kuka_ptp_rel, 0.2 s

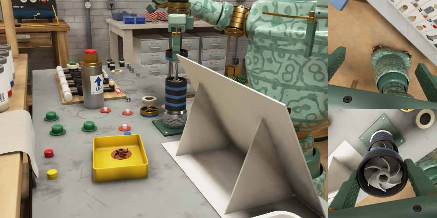R joints 126 45 -97 100 -112 119 -109, 508 -222 241, 0 0 -100, -83 -56 0, 67. L joints 133 39 -97 88 159 -129 96, 526 220 305, 0 0 -100, 0 -100 0, 110. Torso joints 234. Base. Camera 1263 372 430, -71 -61 -36, -65 76 1

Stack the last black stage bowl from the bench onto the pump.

R: PTP_REL {A1 -1.49, A2 0.38, A3 0.00, A4 0.66, A5 -0.45, A6 -1.37, A7 1.43}
R: GRIP(57.5)
